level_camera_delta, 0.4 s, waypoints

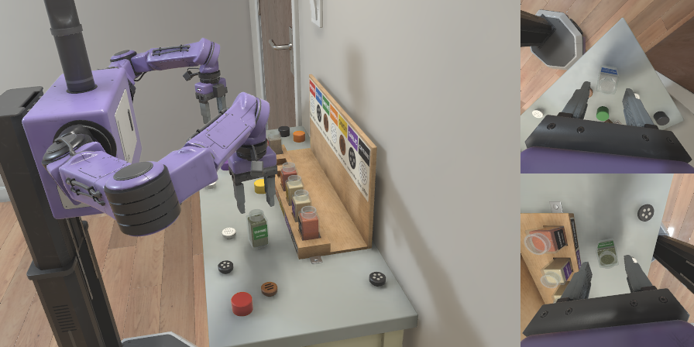R -49 547 883, 0 100 1, -95 0 -33, 58. L -187 548 1427, 0 100 0, 67 0 75, 58. Base. Camera 660, -3 47 88, 100 7 0

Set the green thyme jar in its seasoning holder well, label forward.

R499560501500500500500 L500500500 B500500500
